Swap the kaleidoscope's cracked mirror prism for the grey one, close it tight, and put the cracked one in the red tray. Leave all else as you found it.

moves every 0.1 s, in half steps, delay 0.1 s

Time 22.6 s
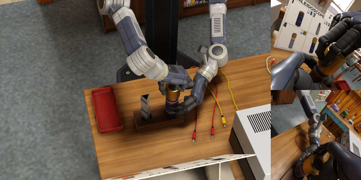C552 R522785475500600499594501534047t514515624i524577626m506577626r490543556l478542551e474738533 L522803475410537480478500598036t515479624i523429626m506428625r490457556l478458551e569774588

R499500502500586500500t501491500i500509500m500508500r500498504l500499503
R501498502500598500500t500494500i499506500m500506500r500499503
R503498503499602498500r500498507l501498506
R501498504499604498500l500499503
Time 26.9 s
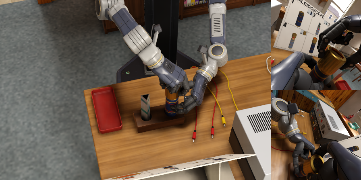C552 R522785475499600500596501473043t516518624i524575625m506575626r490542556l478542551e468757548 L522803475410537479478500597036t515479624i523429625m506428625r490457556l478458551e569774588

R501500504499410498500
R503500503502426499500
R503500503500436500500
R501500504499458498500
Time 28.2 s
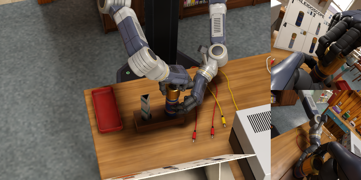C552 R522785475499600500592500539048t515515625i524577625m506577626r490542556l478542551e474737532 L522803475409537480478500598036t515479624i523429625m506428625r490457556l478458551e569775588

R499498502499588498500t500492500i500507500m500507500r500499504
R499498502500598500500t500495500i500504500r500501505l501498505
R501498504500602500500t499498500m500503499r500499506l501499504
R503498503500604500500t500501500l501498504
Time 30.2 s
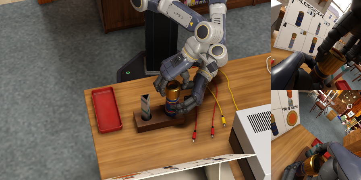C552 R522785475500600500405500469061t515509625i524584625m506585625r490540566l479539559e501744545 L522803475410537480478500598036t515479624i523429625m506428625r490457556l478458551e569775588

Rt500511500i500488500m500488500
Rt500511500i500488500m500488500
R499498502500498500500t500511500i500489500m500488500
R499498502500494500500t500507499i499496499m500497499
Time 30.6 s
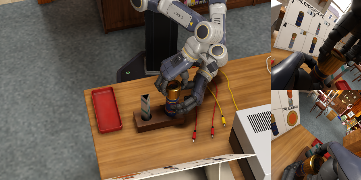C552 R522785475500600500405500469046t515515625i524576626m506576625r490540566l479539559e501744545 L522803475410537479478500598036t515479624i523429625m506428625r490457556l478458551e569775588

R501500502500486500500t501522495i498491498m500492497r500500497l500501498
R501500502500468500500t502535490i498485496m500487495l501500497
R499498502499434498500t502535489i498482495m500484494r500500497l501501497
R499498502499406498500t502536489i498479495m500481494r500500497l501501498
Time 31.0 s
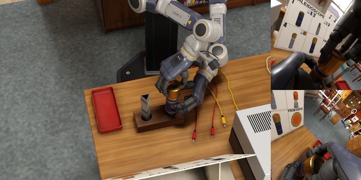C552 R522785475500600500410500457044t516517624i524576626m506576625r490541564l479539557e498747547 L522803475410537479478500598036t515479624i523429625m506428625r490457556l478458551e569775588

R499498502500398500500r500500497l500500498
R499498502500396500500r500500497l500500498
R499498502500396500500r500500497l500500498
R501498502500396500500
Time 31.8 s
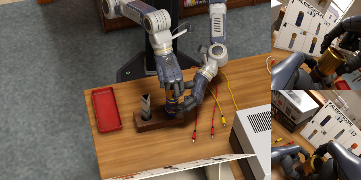C552 R522785475499600500543501410043t515517625i525574625m506575625r490541557l479540552e472765558 L522803475410537479478500598036t514479624i523429625m506428625r490457556l478458551e569774588

R500500500500396500500r499501499l500501499
R500500500502396499500
R501500502501396498500
R501498502501400498500
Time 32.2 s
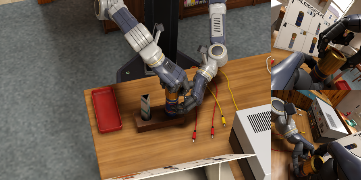C552 R522785475499600500595501468043t515517625i525574625m506575625r490542556l478541551e468756547 L522803475410537479478500597036t514479624i523429625m506428625r490457556l478458551e569774588

R501498502501414498500
R501500504499428498500
R501500504500438500500
R501498504502462499500
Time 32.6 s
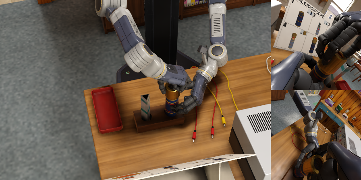C552 R522785475500600499594500533043t515517625i525574625m507575625r490542556l478542551e472740534 L522803475410537479478500597036t515479624i523429625m506428625r490457556l478458551e569774588

hold
hold
hold
Rt502519496i498490498m499490497
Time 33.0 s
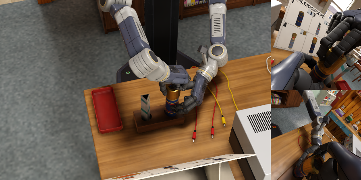C552 R522784475500600500587500549043t515517625i525574625m507575625r490542556l478542551e476732530 L522803475410537479478500597036t515479624i523429626m506428625r490457556l478458551e569774588

R501500504500504500500t500499500i500499500m500499500
R501500504500512500500t500499500i500502500m500501500
R499500504499526498500t500498500i500503500m500503500
R499500502499550498500t500498500i500504500m500504500
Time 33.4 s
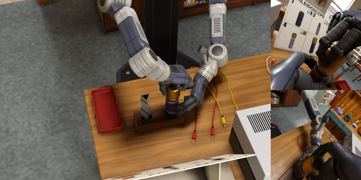C552 R522785475499600500589501545047t515514625i525575626m506576625r490542556l478542551e475735531 L522803475410537480478500598036t515479624i523429626m506428625r490457556l478458551e569774588

R499498502500572500500t500493500i500507500m500508500r500499502l500499501
R499498504500586500500i500507500r501497503l501497503
R501500504500598500500t500496500i499505500m500504500r500499506l501498505
R501498502500604500500t500500499r500500504
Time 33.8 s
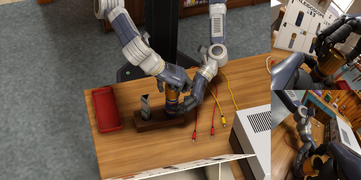C552 R522785475500600500600500496059t515509625i525583626m506584625r490541558l478540552e468751542 L522803475410537480478500598036t515479624i523429626m506428625r490457556l478458551e569774588

R502496501500604500500t500501500r500499503l500500502
R503498503500604500500r500500502l500500502
R503500503500604500500r500500502
R502498501498604501500r500500502
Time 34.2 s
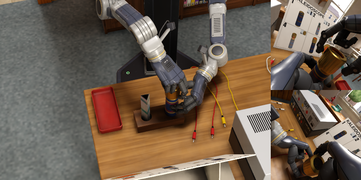C552 R521785475500600500566500425061t515509624i524585626m506584625r490539563l478539556e469763556 L522803475410537480478500598036t514479624i523429626m506428625r490457556l478458551e569774588

R502498501499604502500r500500502l501500502
R502500501501604502500r500500502
R502498499501604502500l500500502
R502498501501604502500l500500501
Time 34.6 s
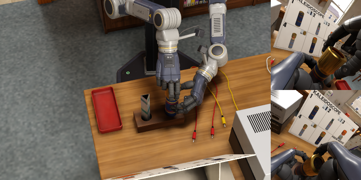C552 R522785475501600500492500400061t515509625i524585626m506584625r490540565l479539559e477764558 L522803475410537480478500598036t514479624i523429626m506428625r490457556l478458551e569774588

R501498502501604502500 Lt504465488m500519493
R501498502501602502500
R503498503501596502500
R501496504501580502500
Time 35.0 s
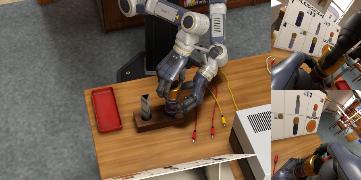C552 R521785474501600500423500436061t515509625i524585626m506584625r490540566l479539560e492754550 L522803475410537480478500598036t515479624i524429626m507428625r490457556l478458551e569774588

R501496504501544502500
hold
hold
hold
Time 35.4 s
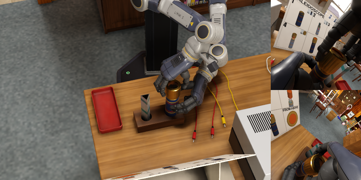C552 R522785475499600500405499469061t515509625i524585626m506584625r490540566l479539560e501743546 L522803475409537480478500598036t515479624i524429626m507428625r490457556l478458551e569774588

Rt500505500i500495500m500494500
Rt500511500i500489500m500488500
Rt500511500i500488500m500488500
R499498502500496500500t500511500i500488500m500492500
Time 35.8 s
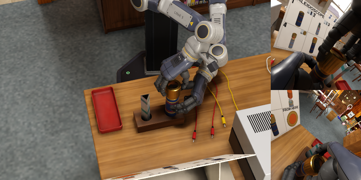C552 R522785475500600500405500469051t515513625i524580626m506579626r490540566l479539560e501743546 L522803475410537480478500598036t515479624i524429626m507428625r490457556l478458551e569774588

R499498502500488500500t500505499i500498499m500497498
R499500502500474500500t501520496i499493498m500491497r500501498l500500498
R499500502499442498500t502533490i498486496m499485494r500500497l501500497
R499498502499410498500t502536489i498483496m499483494r500500497e430568531
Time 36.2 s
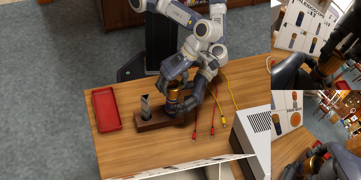C552 R522785475499600500409499459045t516516625i524575625m506576625r490540565l479539559e499747547 L522803475410537479478500598036t515479624i524429625m507428625r490457556l478458551e569774588

R497498503500398500500t502536489i498481496m500481494r500500497l501501497
R499498502500396500500r500500497
R501498502500394500500m500481494r500500497l500500498
R501498502500394500500r500500497l500500498
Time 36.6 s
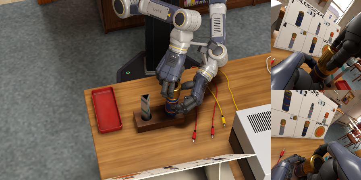C552 R522785475500600501460500408043t516518624i524575625m506575625r490540561l479540555e483760555 L522803475410537479478500597036t515479624i524429625m507428625r490457556l478458551e569774588

R499500502500396500500
R498500501499396498500r500501497l500501498
R498500501499396498500
R498500501499396498500
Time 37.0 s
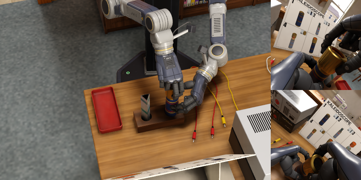C552 R522784475499600500539501408042t516518624i524575625m506575625r490540558l479540553e472764558 L522803475410537479478500597036t515479624i524429625m507428625r490457556l478458551e569774588

R500500500499396498500r500501499l500501499
R500500500501396498500
R501500502502394499500
R501498502499398498500r499501499
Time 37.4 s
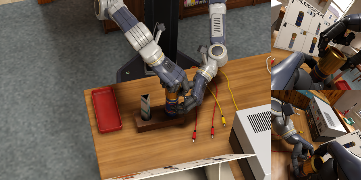C552 R522784475499600500593501464042t516517624i524575625m506575625r490541557l478541552e467757548 L522803475410537479478500597036t515479624i523429625m507428625r490457556l478458551e569774588

R501498502501412498500
R501500504502426499500
R501500504502434499500
R501496504502458499500
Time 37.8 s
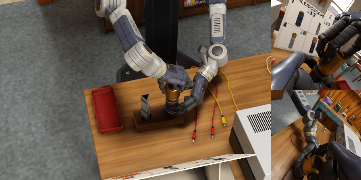C552 R522784475500600499595500531042t516517624i525575625m506575625r490542556l478542551e472740534 L522803475410537479478500597036t515479624i523429625m507428625r490457556l478458551e569774588

R501494504500484500500
R499490504
R499486504
R499490504
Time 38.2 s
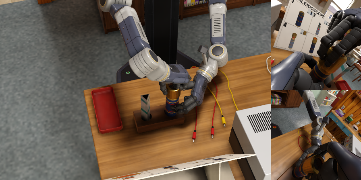C552 R522784475500600500587500549042t516517625i525575625m506575625r490542556l478542551e476732530 L522803475409537480478500598036t515479624i523429625m507428625r490457556l478458551e569774588

hold
hold
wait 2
R499496504
R500496506
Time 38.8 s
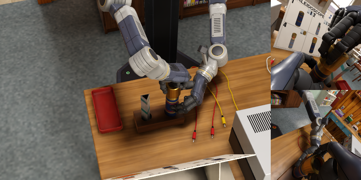C552 R522783475500600500587500549042t515517624i525575625m506575625r490542556l478542551e475732530 L522803475410537480478500598036t515479624i523429625m507428625r490457556l478458551e569774588

hold
hold
hold
R501494502
R499488502
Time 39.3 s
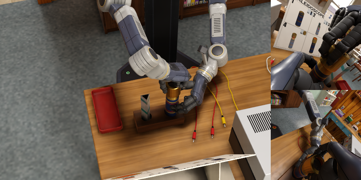C552 R522782475500600500587500549042t515517624i525574625m506575625r490542556l478542551e475733530 L522803475410537480478500598036t515479624i523429625m507428625r490457556l478458551e569774588

R499476504
R499462504
R499450504
R499448504500502500500
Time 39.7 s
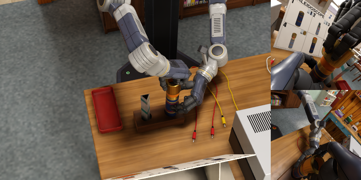C552 R522777475500600500587500549042t515517624i525574625m506575625r490542556l478542551e475732530 L522803475410537480478500598036t515479624i523429625m507428625r490457556l478458551e569774588

R500466515500512500500
R500486529500524500500
R499506542502532499500
R497516551502534499500
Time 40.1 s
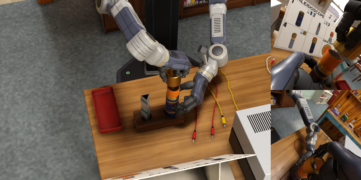C552 R522770478500600499592500540042t515517624i525574625m506575625r490542556l478542551e472737532 L522803475409537480478500598036t515479624i523429625m507428625r490457556l478458551e569774588

R497524557500536500500
R499526558500536500500e475572562
R498528556500534500500e480562565
R497532552500534500500
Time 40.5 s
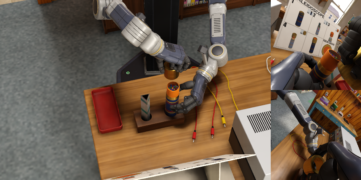C552 R521775489500600500599500514042t515517624i525574625m506575625r490542556l478542551e466755545 L522803475410537480478500598036t515479624i523429625m507428625r490457556l478458551e569775588

R500538546500536500500
R500542539500536500500
R499546533500534500500t502536488i497481495r500501500
R499548527500534500500
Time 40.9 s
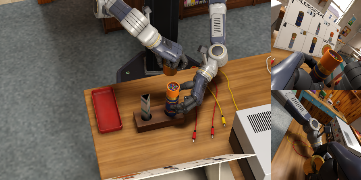C552 R520784499500600500599500486042t515517624i525574625m506575625r490542556l478542551e464766561 L522803475410537480478500598036t515479624i523429625m507428625r490457556l478458551e569774588

R500552523500536500500
R499554521500536500500
R501556518500534500500
R500556515501534502500
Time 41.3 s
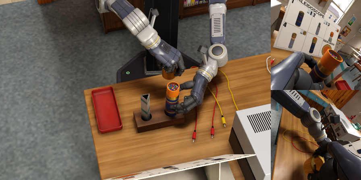C552 R520796504500600500591500459042t515517624i524574625m506575625r490543556l478542551e465773577 L522803475410537480478500598036t515479624i523429625m507428625r490457556l478458551e569774588

R501558512501536502500
R500560508498536501500
R500562506498536501500
R500560506498534501500
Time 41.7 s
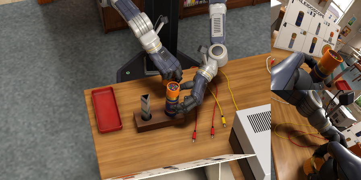C552 R520809507500600500577500436042t515517624i524574625m506575625r490543556l478542551e466775589 L522803475410537480478500598036t515479624i523429625m507428625r490457556l478458551e569774588

R499548504498524501500
R501532504500512500500
R501516502500506500500
hold
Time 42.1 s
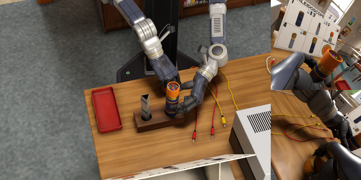C552 R520820507500600500563500423042t515517624i524574625m506575625r490543556l478542551e466776594 L522803475410537480478500598036t515479624i523429625m507428625r490457556l478458551e569774588

hold
Rt502528493i498486497m501486496
R501500502500498500500t500510499i499495499m500495499
Rt500499500i500501500m500501500
R501496502500502500500t500498500i500502500m499502500
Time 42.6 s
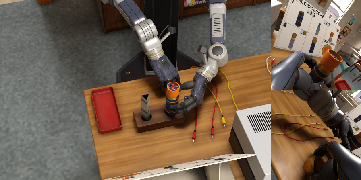C552 R520820507500600500563500422043t515517624i524574625m506575625r490543556l478542551e466776594 L522803475410537480478500598036t515479624i523429625m507428625r490457556l478458551e569774588

R499482502t500497500i500503500m500503500
R501460502t500497500i500504500m500504500
R499434498t500491500i500510500m500509500r500499502l500499501
R501414496t500493500i500507500m501506500r500498506l501498506
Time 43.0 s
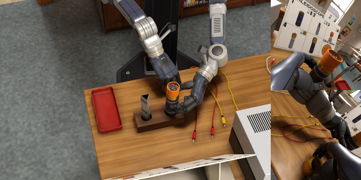C552 R520816507500600500562500422050t514513624i524578625m506579625r490543556l478542551e466776594 L522803475410537480478500598036t515479624i523429625m507428625r490457556l478458551e569774588

R501404489t501496500r500499505
R501402479l500499503
R501404467t500501500r500500502l500500502
R502408454t500501500r500500502
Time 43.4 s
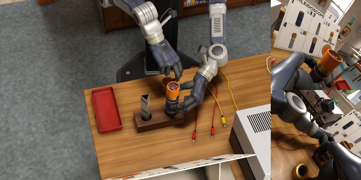C552 R520796504500600500562500422063t515507624i524585625m506585625r490541562l479539557e466775585 L522803475410537480478500598036t515479624i523429625m507428625r490457556l478458551e569774588

R503416441r500500502
R502426431r500500502l501500502 Lt504465488i499517495m498519493
R503438425
R503452425
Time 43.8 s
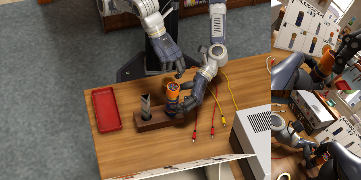C552 R521777491499600500562501422062t515508624i524585625m506585625r490541564l478539558e469768565 L522803475410537480478500598036t515479624i524429625m507428625r490457556l478458551e569774588

R504478437r500499501
R502506454
R501536473498500499500r500499501
R499554488
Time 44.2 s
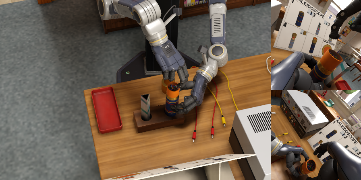C552 R522773477499600501562501422062t515508624i524585625m506585625r490541566l479539560e471761552 L522803475410537480478500598036t515479624i525430625m506428625r490457556l478458551e569774588

R499552498
R499542502
R499522502
R501506502
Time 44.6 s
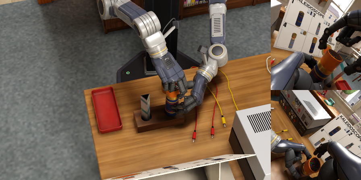C552 R522783475500600500562500422062t515508624i524585625m506585625r490540566l479539560e470763556 L522803475410537479478500598036t515479624i525430625m506428625r490457556l478458551e569774588

hold
hold
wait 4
R500498500
hold
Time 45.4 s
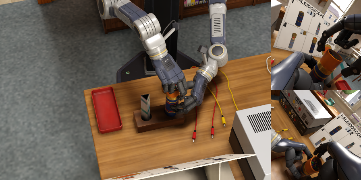C552 R522784475500600500562500422062t515508624i524585625m506585625r490540566l479539560e470763556 L522803475410537480478500598036t515479624i525430625m506428625r490457556l478458551e569774588

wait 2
Rt500508500i500491500m500491500
Rt500512500i500488500m500488500
Rt500512500i499488500m500488500
Rt500510500i499488500m500487500
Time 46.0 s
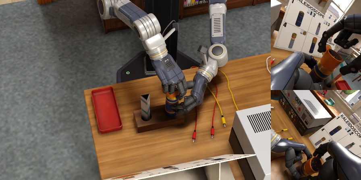C552 R522784474500600500562500422049t515514625i524578625m506578626r490540566l479539560e470763556 L522803475410537480478500598036t515479624i525430625m506428625r490457556l478458551e569774588

Rt500510500i500495500m500494500
Rt500500499i500499500m500499500
Rt501514497i499494498m500495497r500500499l500500499
Rt502526492i498487496m499488494r500500497l500500497
